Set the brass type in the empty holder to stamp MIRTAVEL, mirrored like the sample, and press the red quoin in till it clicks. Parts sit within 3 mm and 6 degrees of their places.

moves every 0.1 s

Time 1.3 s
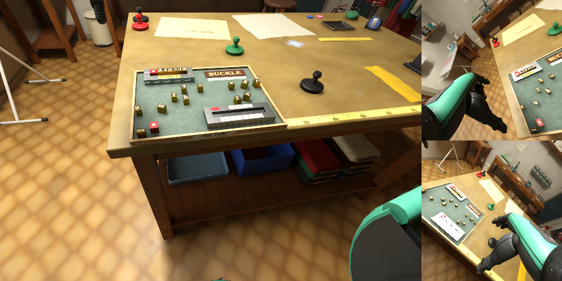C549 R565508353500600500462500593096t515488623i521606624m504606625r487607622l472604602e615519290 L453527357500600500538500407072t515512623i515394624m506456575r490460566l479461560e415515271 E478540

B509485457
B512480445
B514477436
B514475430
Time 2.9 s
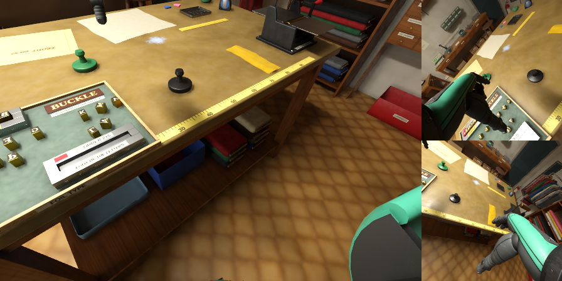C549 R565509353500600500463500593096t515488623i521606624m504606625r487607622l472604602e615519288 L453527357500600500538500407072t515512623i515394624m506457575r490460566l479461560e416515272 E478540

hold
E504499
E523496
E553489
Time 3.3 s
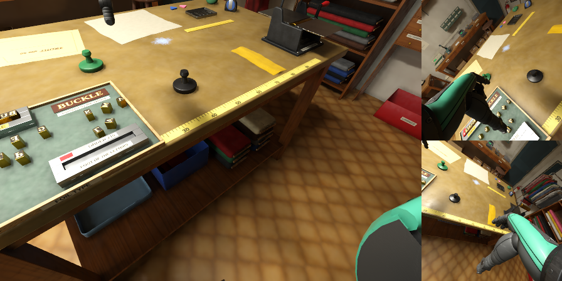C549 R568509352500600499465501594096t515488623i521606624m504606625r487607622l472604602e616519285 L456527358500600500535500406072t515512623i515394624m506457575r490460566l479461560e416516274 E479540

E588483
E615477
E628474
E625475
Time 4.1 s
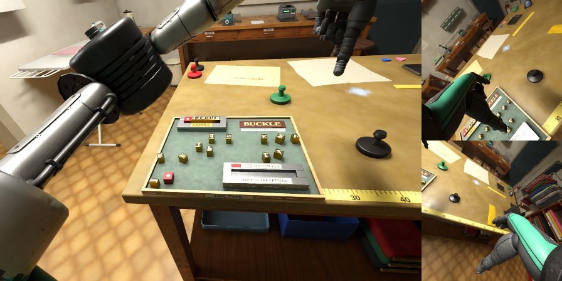C539 R632511267500600500542501591096t515488623i521606624m504606625r487607622l472604602e620522185 L558530350500600500458500409072t515512623i515394624m506457575r490460566l479461560e471518319 E525531

hold
hold
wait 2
L499500500500499500500
L498501502500496500500t500494502i500505502
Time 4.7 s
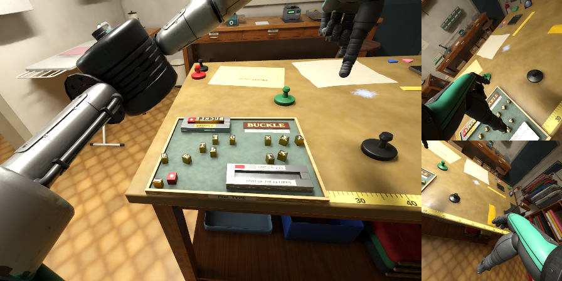C539 R633512264500600500543501590096t515488623i521606624m504606625r487607622l472604602e619522183 L560530349500600500457500410072t515512623i515394624m506457575r490460566l479461560e473518320 E526531

L497505504500491500500t500489502i500511502
L494514508500482500500t500489501i500511501
L492525512500474500500t500489500i500512500e503500499
L489536516500468500500t500491499i500510499e504501499
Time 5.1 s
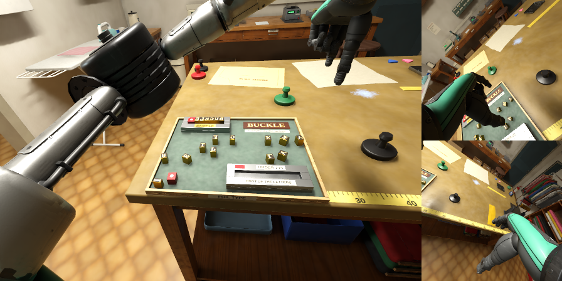C539 R633512264500600500543500590096t515488623i521606624m504606625r487607622l472604602e619522183 L558536353500600500481500402052t515499625i515408626m506457575r490460566l479461560e474519320 E526531

L487544518500463500500t500490500i500511500e508504498
L487551518500461500500t500488500i500512500e514511497
L487553518500461500500t500489500i500512500e519517495
L488554517500463500500t500490500i500512500e522522493
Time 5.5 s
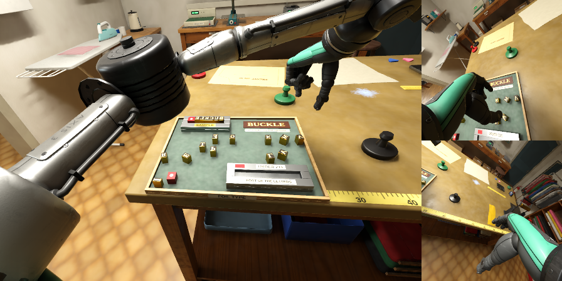C539 R633511264500600500543501590096t515488623i521606624m504606625r487607622l472604602e619522183 L552557360500600499536499407031t515486625i515423625m506457575r490460566l479461560e479523318 E526531

L489552516501465500500t500491500i500505500
L490548513501472501500t500492500i500505500
L493540509500480500500t501489498i501514497m500500499r500499499l500500499
L496529505500489500500t500499500i500502500r500499500l501500500
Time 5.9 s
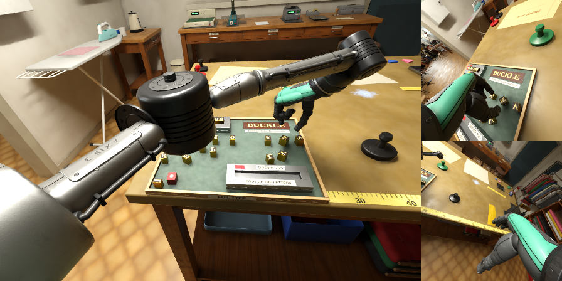C539 R633512264500600500543501590096t515488623i521606624m504606625r487607622l472604602e619522183 L548578366500600500572500430014t516475624i516434625m506457574r490460566l479461560e488533314 E526531

L499518502t500494499i500505499
L499508501501499500500t499502500i499494501m500500501
L500502500
Li499496501
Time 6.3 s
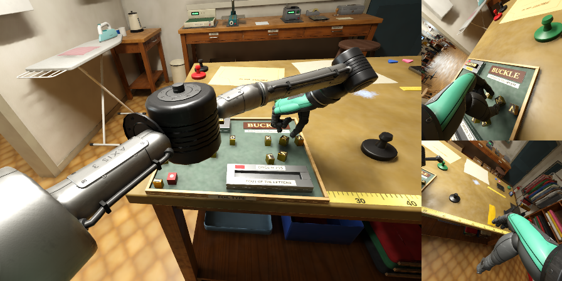C539 R633512264500600500543500590096t515488623i521606624m504606625r487607622l472604602e619522183 L548583367500600500574500433012t515473624i516434625m506457574r490459566l479461560e489536314 E526531

Lt500501501
hold
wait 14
L499504501
L499509502499501500500
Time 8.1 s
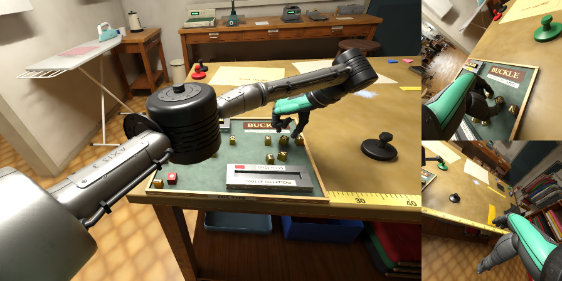C539 R633512264500600500543501590096t515488623i521606624m504606625r487607622l472604602e619522183 L548584367500600500574500433015t515474625i515431626m506457575r490459566l479461560e489536314 E526531

L499512501
L500511500
L500508500
L500505500
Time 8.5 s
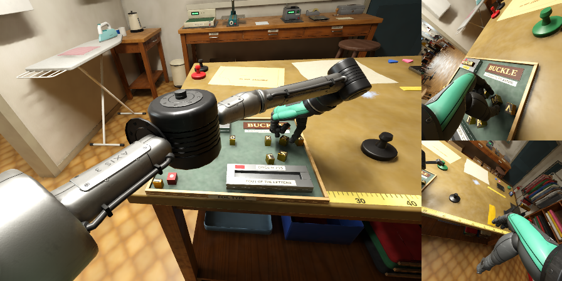C539 R633512264500600500543501590096t515488623i521606624m504606625r487607622l472604602e619522183 L548589367500600499574500432015t515474625i515431626m506457575r490459566l479461560e489538313 E526531

hold
hold
hold
Lt500494500i500506500
hold
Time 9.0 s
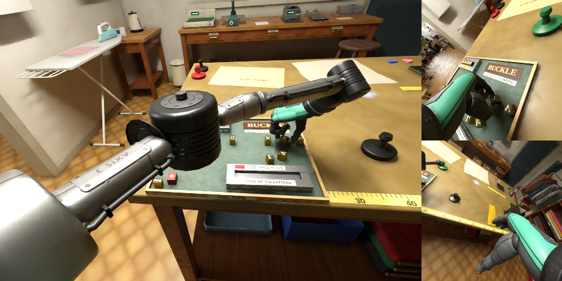C539 R633512264500600500543501590096t515488623i521606624m504606625r487607622l472604602e619522183 L548589367500600499574500432013t515473625i515433626m506457575r490459566l479461560e489539313 E526531

Lt500494500i501506500
Li501506500
Lt500494498i501507498m500500499r500500499l500500499
Lt501487496i502513496m500500497r500500497l500500498
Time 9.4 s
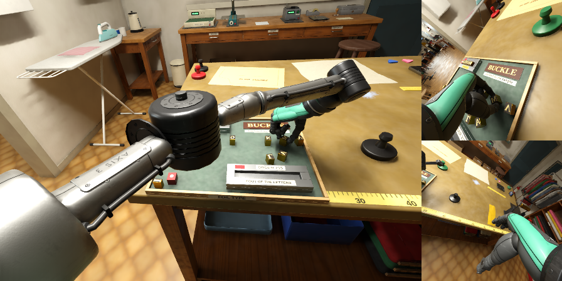C539 R633512264500600500543501590096t515488623i521606624m504606625r487607622l472604602e619522183 L548589367500600499574500432007t515470625i516438626m506457574r490459566l479461559e489539313 E526531

Lt502481493i503517493l500500497
Li502516494m500500497r500500497
L500496500t502481494i502517494m500500497r500500497l501500497
L500491500m500500497
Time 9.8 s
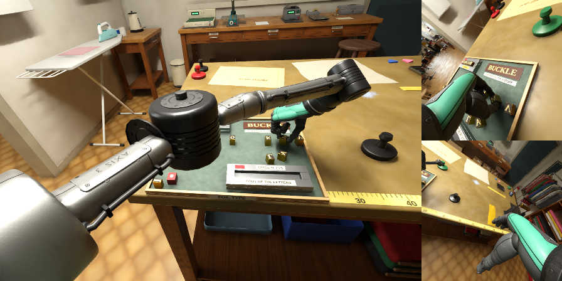C539 R633512264500600500543501590096t515488623i521606624m504606625r487607622l472604602e619522183 L548588367500600499574500432006t515468624i515438625m506456570r490460562l479461556e489539313 E526531

L499484499500501500500i503518494m500500497r500500497l501499498
L499479497500502500500m500500497l500500498
L499478493499505499500m500500497r499500497l500500498e488488508
L498482485498511498500
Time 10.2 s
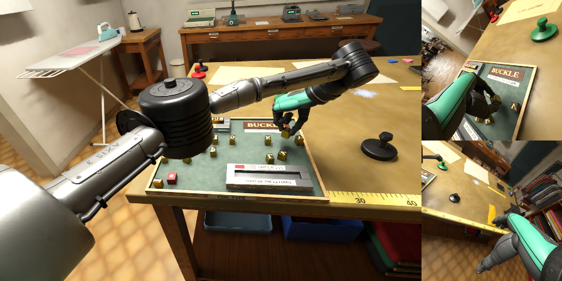C539 R633512264500600500543501590096t515488623i521606624m504606625r487607622l472604602e619522183 L548580365501600499569498428006t515468624i515438626m506456566r490460559l479461553e486535315 E526531

L496488476496520497500m500500497r500499498l500499498e463493518
L494494466494528496500e456493519
L493499459492532496500e455497515
L494501456490534497500m500499498r499499499l500499499e460502511
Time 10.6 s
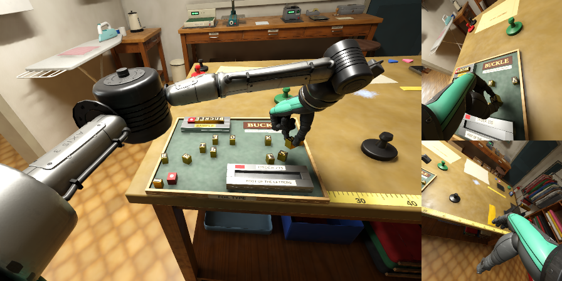C539 R633512264499600500543501590096t515488623i521606624m504606625r487607622l472604602e619522183 L546578352504599491540490409006t515468624i515438626m507456564r490459557l479460552e469533322 E526531

L496501458490534498500e468504507
L496503462491531499500e475505505
L498501470493524499500t502483495r500498499l500499500
L498502480495516500500
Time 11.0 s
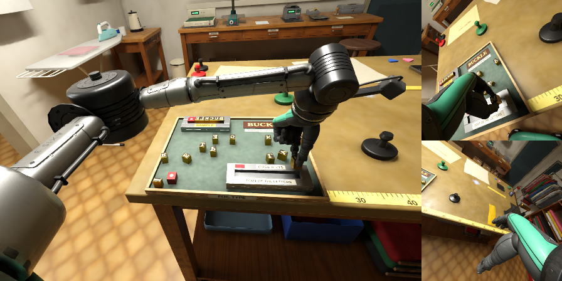C539 R633511264500600500543501590096t515488623i521606624m504606625r487607622l472604602e619522183 L544578334499597477495477403007t515468624i515438626m507455563r490457556l478458551e458534325 E526531

L499501489497509500500
hold
hold
hold
hold
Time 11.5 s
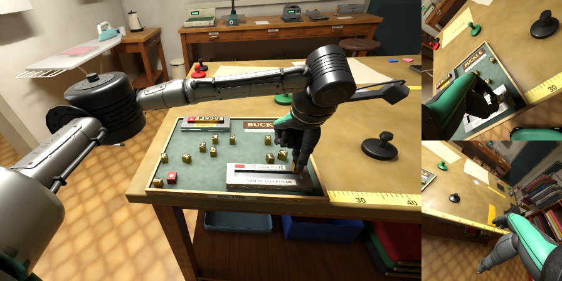C539 R633511264500600500543501590096t515488623i521606624m504606625r487607622l472604602e619522183 L544579333497597476490476404007t515468624i515438626m507455563r490457556l478458551e457535325 E526531

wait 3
L500500500
L500503501501500500500
L500505501502500499500
L500505501
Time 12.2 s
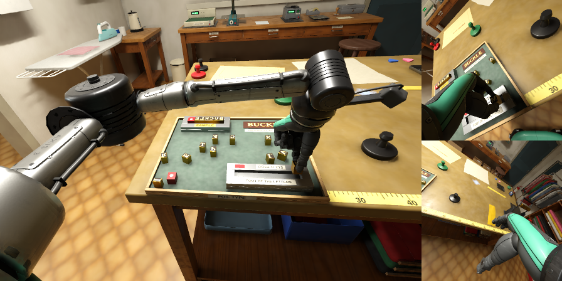C539 R633511264500600500543501590096t515488623i521606624m504606625r487607622l472604602e619522183 L544580333498597477490477403007t515468624i515438626m507455563r490457556l478458551e457535325 E526531

L500505500
L500505500
L500505500
L499505500
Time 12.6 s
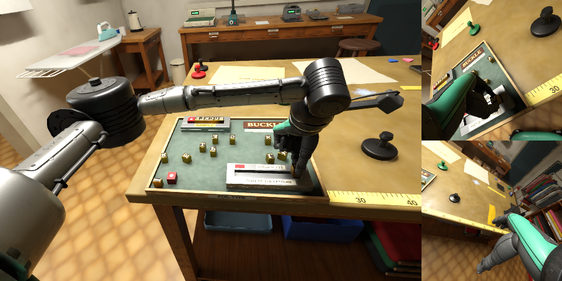C539 R633511264500600500543501590096t515488623i521606624m504606625r487607622l472604602e619522183 L544583333498597477490477403007t515468624i515438626m507455563r490457556l478458551e456536325 E526531

L499503501
L500501502
L501499502501500500500
L500500500504500500500
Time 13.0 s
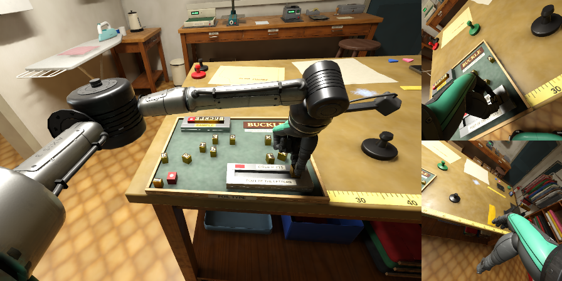C539 R633511264500600500543500590096t515488623i521606624m504606625r487607622l472604602e619522183 L544584334498597478490478403007t515469625i515438626m507455562r490457556l478458551e456537325 E526531

L500500497509500499500
L500501496513500498500
L500503495515500498500
L500504495513500498500
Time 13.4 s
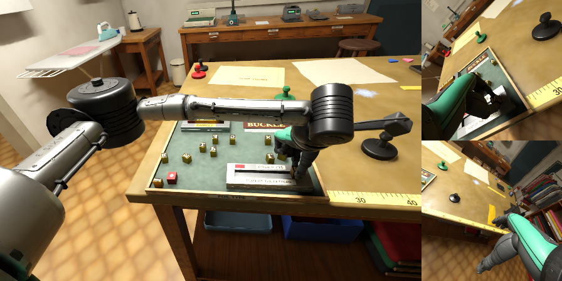C539 R633511264500600500543500590096t515488623i521606624m504606625r487607622l472604602e619522183 L544585333500600497489497401007t515469625i515438625m507455562r490457556l478458551e456536325 E526531

L501504497508500499500
L502503499
L502501499
hold
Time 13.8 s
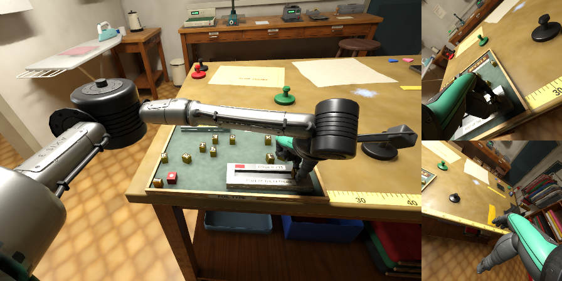C539 R633511264500600500543501590096t515488623i521606624m504606625r487607622l472604602e619522183 L545586332501600502489502401007t515469625i515438626m507455562r490457556l478458551e457537325 E526531

hold
Li503516494
L500500500t501492498i501508498
Lt500501500i499500500
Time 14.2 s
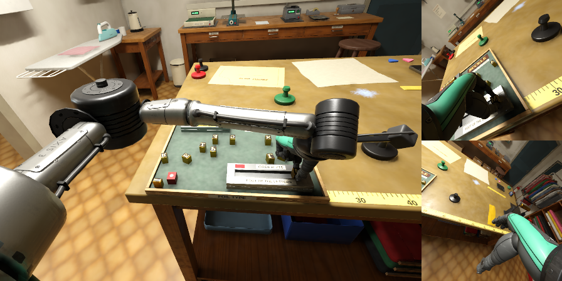C539 R633511264500600500543501590096t515488623i521606624m504606625r487607622l472604602e619522183 L545586332501600502489502401007t515469625i515438626m507455562r490457556l478458551e457537325 E526531

Li500499500
Lt500502500i500499500
Lt500502500i500499500
Lt500504500i500497500
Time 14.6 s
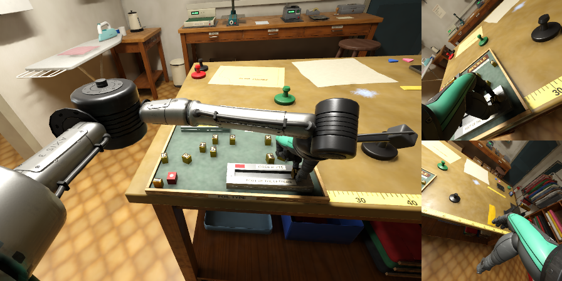C539 R633511264500600500543501590096t515488623i521606624m504606625r487607622l472604602e619522183 L545586332501600502489502401010t515471625i515436626m507455562r490457556l478458551e457537325 E526531

Lt500507500i500495500m500500502r500500503l500500502
Lm500501507r500502506l501502505
Lt500505499i500498499m500500507r500504505l500501503
Lm500501504r500502505l501502505
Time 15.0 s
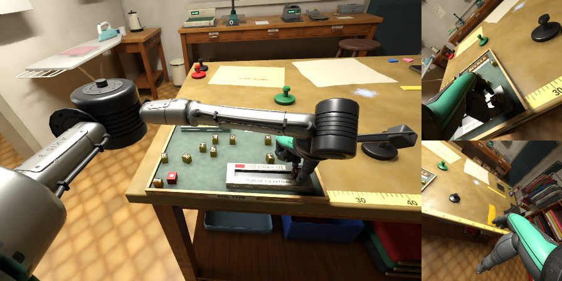C539 R633511264500600500543501590096t515488623i521606624m504606625r487607622l472604602e619522183 L545586332501600502489502401019t515477624i515431625m507456569r490460561l478460555e457537325 E526531

Lt500501500m500500502r500499503
Lt500498500m500500502r500499503
L500497500m500500502r500500502l500500502
L500493500m500500502e501493500
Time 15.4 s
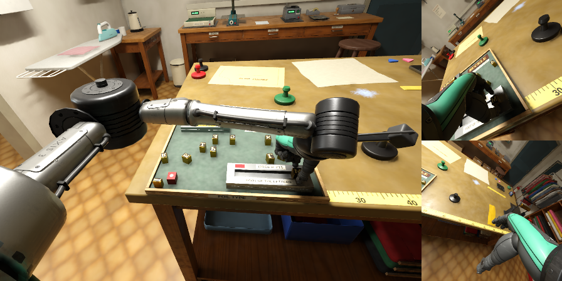C539 R633511264500600500543501590096t515488623i521606624m504606625r487607622l472604602e619522183 L545585332501600502489502401018t515476624i515431625m507456571r490459565l479461559e457537325 E526531

L497488500500501500500m500500502r500501501
L493485499500504500500m500500502
L482488500500511500500m500500502
L469493501499518500500
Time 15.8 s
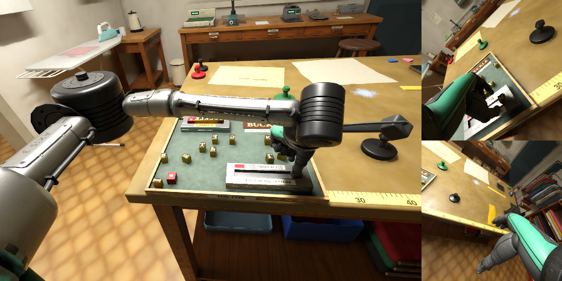C539 R633512264499600500543501590096t515488623i521606624m504606625r487607622l472604602e618522183 L539580332501600502478502402017t515476624i515431625m507457573r490460566l478461559e451534325 E526531

L455497501499526501500
L444499500499533500500e414499482
L438500500499536500500e406498468
L437500499499538500500
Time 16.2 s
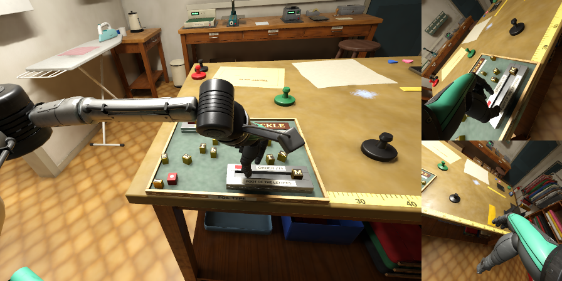C539 R633512264500600500543501590096t515488623i521606624m504606625r487607622l472604602e619522183 L516580333501600500435501424017t515476624i515431625m507456574r490460566l478461559e418534318 E526531

L439500499499537501500
L441499500499536500500
L443499502499534500500
L445499502500533500500
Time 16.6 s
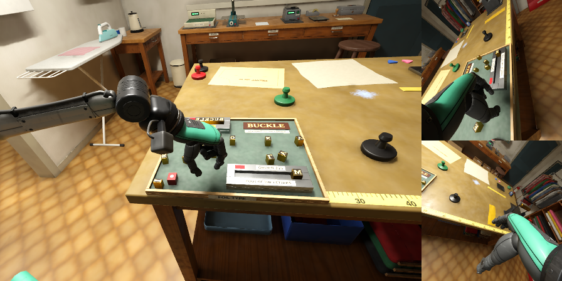C539 R633512264499600500543501590096t515488623i521606624m504606625r487607622l472604602e619522183 L491580333500600500406500467017t515476624i515431625m507456574r490460566l478461559e391534296 E526531

L445500502499533500500
L444500502499534501500
L446502501499533501500
L457504500499527500500
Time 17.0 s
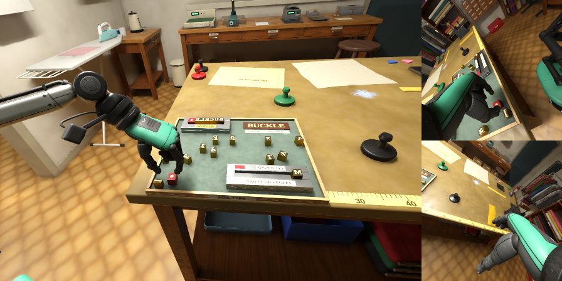C539 R633512264500600500543500590096t515488623i521606624m504606625r487607622l472604602e619522183 L468581333500600501401500514017t515476624i515431625m507456574r490460566l478461559e383532283 E526531

L469507500499520500500
L483507501499511501500
L493506501499504501500
hold
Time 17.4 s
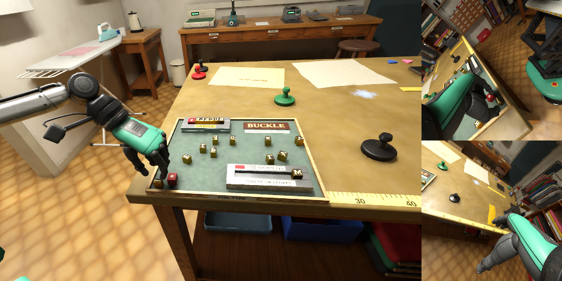C539 R633512264500600500543500590096t515488623i521606624m504606625r487607622l472604602e619522183 L461583333500600500404500528017t515476624i515431625m507456574r490460566l478461559e383532282 E526531

hold
hold
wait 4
L501504500500501500500
L502508500
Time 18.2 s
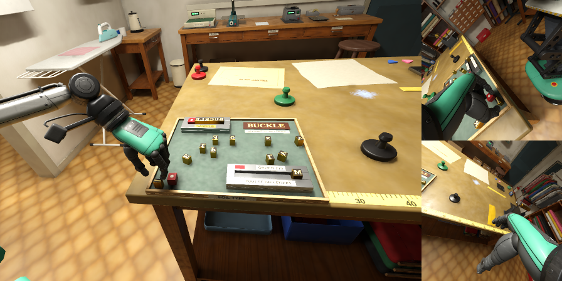C539 R633512264500600500543500590096t515488623i521606624m504606625r487607622l472604602e619522183 L461584333500600500404500528017t515476624i515431625m507456574r490460566l478461559e383532282 E526531

L502511500500501500500
L501511500
L500508499
L499505499
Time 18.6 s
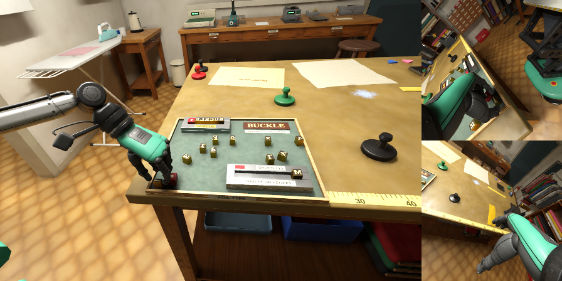C539 R633512264500600500543501590096t515488623i521606624m504606625r487607622l472604602e619522183 L462588333500600500404500529017t515476624i515431625m507456574r490460566l478461559e383533283 E526531

hold
L500500500
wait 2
Lt500496500i500504500
hold
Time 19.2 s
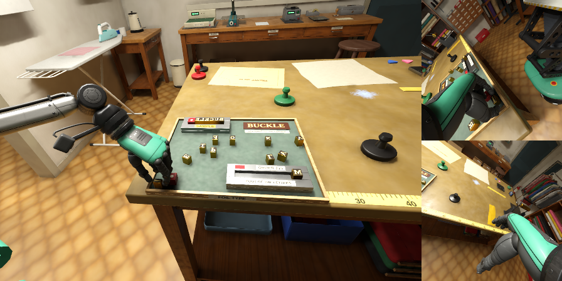C539 R633512264500600500543501590096t515488623i521606624m504606625r487607622l472604602e619522183 L462589333500600500404500529014t515474624i515433625m507456574r490460566l478461559e383533283 E526531

hold
Lt500497500i500504500
hold
Lt500497500i500504500
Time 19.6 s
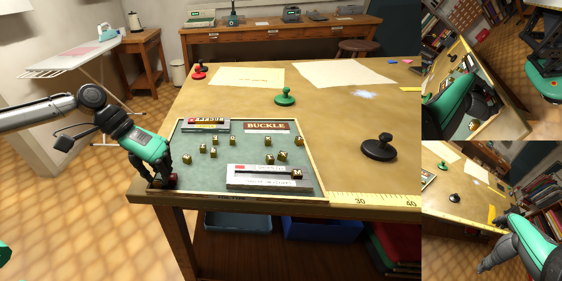C539 R633512264500600500543501590096t515488623i521606624m504606625r487607622l472604602e619522183 L462589333500600500404500529010t515471624i515436625m507456574r490460566l478461559e383533283 E526531

Lt500497500i500499500
Lt500499500i500503499
Lt500493498i501509497m500500498r500500498l501500499
Lt501487496i502516495m500500497r500500497l501500497
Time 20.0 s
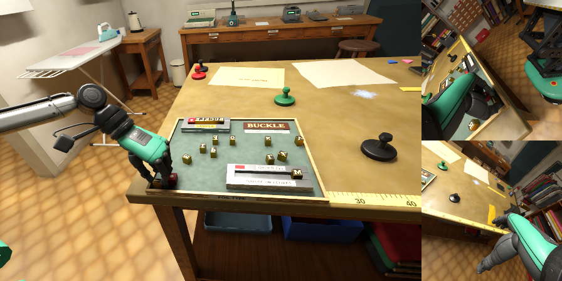C539 R633512264500600500543501590096t515488623i521606624m504606625r487607622l472604602e619522183 L462589333500600500404500529008t515470624i515438625m507456573r490460565l479461559e383533283 E526531

L500497500t501485495i502516495m500500497r500500497
L500491500t502484495m500500497r500500497l501500497
L501485500m500500497r500500497
L502479500500499500500i503515495m500500497r500500497l500500498
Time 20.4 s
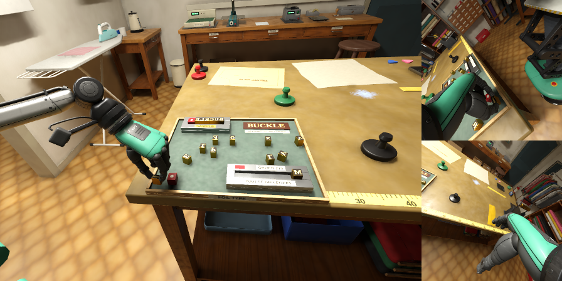C539 R633512264500600500543501590096t515488623i521606624m504606625r487607622l472604602e619522183 L462584333500600500404500529007t515469624i515439625m507456569r490460561l479461555e383532283 E526531

L510478500500494501500m500500497r500500497l500500498
L522482500500487502500
L538489500499478503500m500500497r500499498l500499498
L552495500499470505500
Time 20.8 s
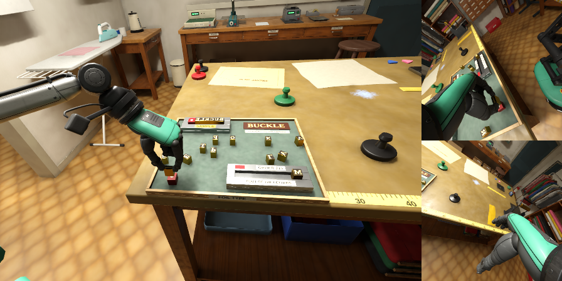C539 R633512264500600500543500590096t515488623i521606624m504606625r487607622l472604602e619522183 L474578333496600499400496504007t515469624i517438625m507456565r490460558l479460553e385532286 E526531

L561498501499465505500m500500497r500499498l500499498
L564499501499463505500e532500545
L565500501498462505500e543498550
L566499502497461505500m500499499r499499499l500499499e558496553
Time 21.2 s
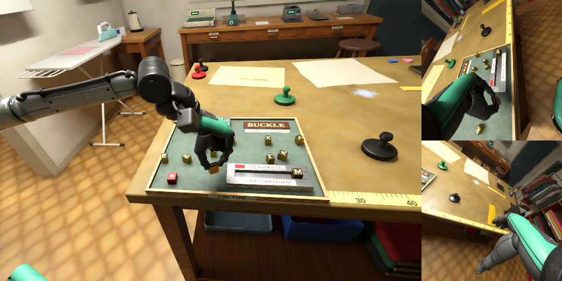C539 R633511264500600500543501590096t515488623i521606624m504606625r487607622l472604602e619522183 L501577333490599491413487452007t515469624i517438625m507456563r491459557l478459551e398532304 E526531

L567500502496460504500e568494549
L567500502497460503500
L563500502497462503500r500498500
L556502501496466503500
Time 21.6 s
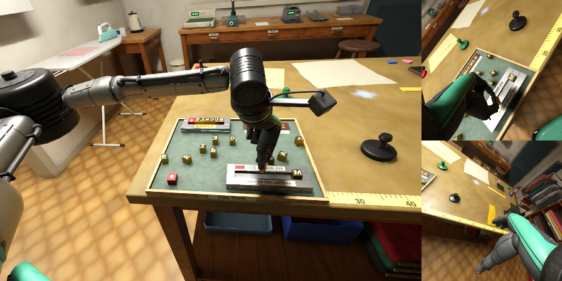C539 R633512264500600500543501590096t515488623i521606624m504606625r487607622l472604602e619522183 L525578334493598481447480417007t515469624i517438625m507455563r490458556l478458551e430530322 E526531

L545502501497472501500
L530502501498481500500e539496504
L516501500499490500500
L506500500500496500500
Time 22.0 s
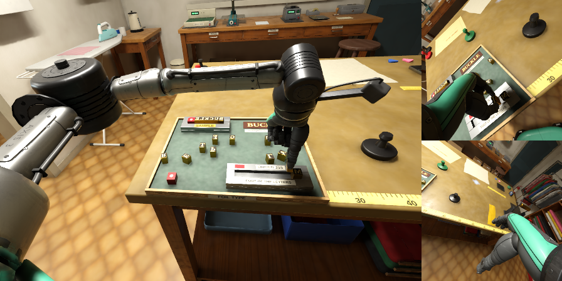C539 R633512264500600500543501590096t515488623i521606624m504606625r487607622l472604602e619522183 L540578334498597475475476406007t515469624i517438625m507455563r490457556l478458551e448529325 E526531

hold
L499500500t503485495i501515495
hold
hold
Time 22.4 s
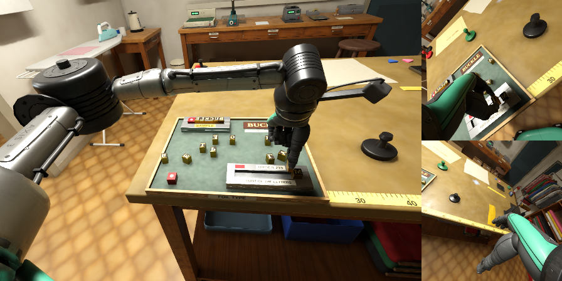C539 R633512264500600500543500590096t515488623i521606624m504606625r487607622l472604602e619522183 L540578334498597476475476406007t516469624i515438625m507455562r490457556l478458551e448529325 E526531

hold
hold
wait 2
L500501500501500501500
L500504500502499501500
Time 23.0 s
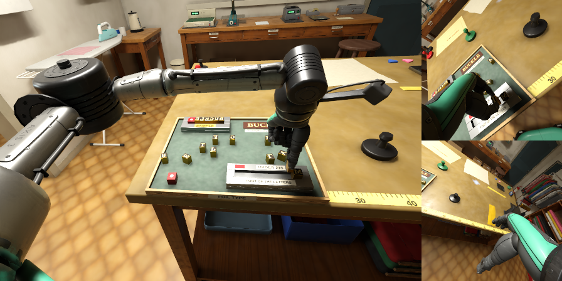C539 R633512264500600500543501590096t515488623i521606624m504606625r487607622l472604602e619522183 L540579334497597477476477406007t516469624i515438625m507455562r490457556l478458551e449529325 E526531

L500505499502499501500
L500505499502499501500
L500505500
L500506500
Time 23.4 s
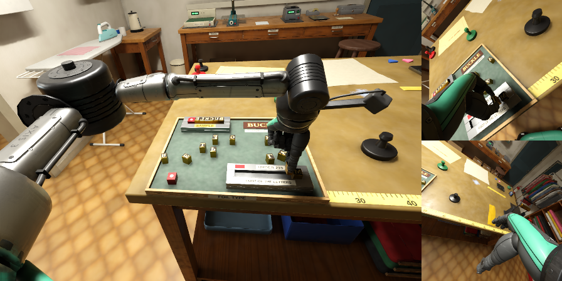C539 R633512264500600500543501590096t515488623i521606624m504606625r487607622l472604602e619522183 L540581334497598479477479405007t516469624i515438625m507455562r490457556l478458551e450529325 E526531

L500506500
L499505500
L499504500
L500502501
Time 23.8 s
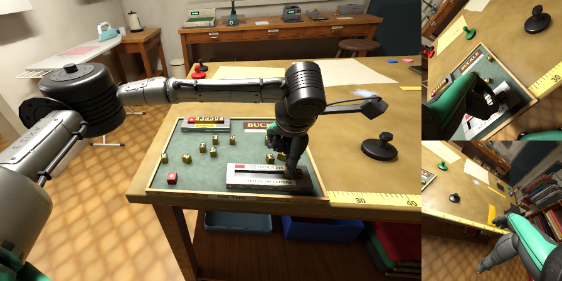C539 R633512264500600500543501590096t515488623i521606624m504606625r487607622l472604602e619522183 L540583334497598479477479405007t516469624i515438625m507455562r490457556l478458551e449531325 E526531

L500501502t501486496
L500500501502500500500
L500500500505500500500
L500501497510500499500
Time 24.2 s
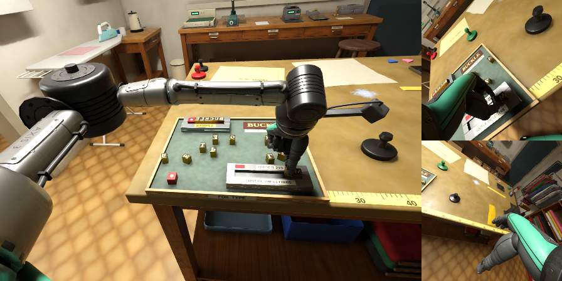C539 R633512264500600500543500590096t515488623i521606624m504606625r487607622l472604602e619522183 L540584334497599484477483404008t516470624i515439625m507455562r490457556l478458551e450531325 E526531

L500502495514500498500
L500503495514500498500
L501503495512501499500
L502504497
